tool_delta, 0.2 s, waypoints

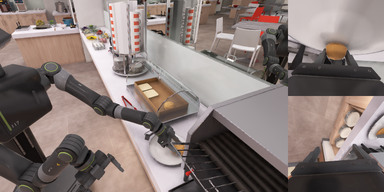R -130 593 314, 49 87 -7, 60 -27 75, 110. L 172 671 534, 70 67 -25, 28 6 96, 59. Camera 1454, 0 55 83, 100 1 0

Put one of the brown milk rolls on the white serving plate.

R500500500 L500500500500500500528
